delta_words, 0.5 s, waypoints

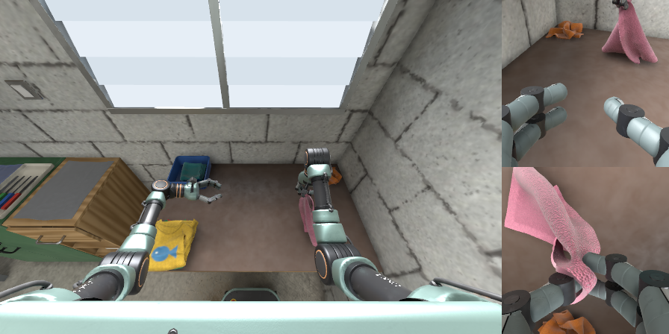R 247 656 390, 9 100 -1, -89 9 46, 0, tips 0 -4 141, 12 6 144, -12 5 143. L -152 668 410, 92 34 20, 21 0 -98, 32, tips 0 25 146, 12 -24 146, -12 -24 146. Base. Head 0 50. Camera 858, 0 77 64, 100 0 0

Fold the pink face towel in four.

R left 24 up 25 away 14 tipaway 4 cw 12 tipleft 5t500521486i500481490m500484491 L away 1 tipleft 1 open 1t500500500i500500500m500501500 B500500500 E500500
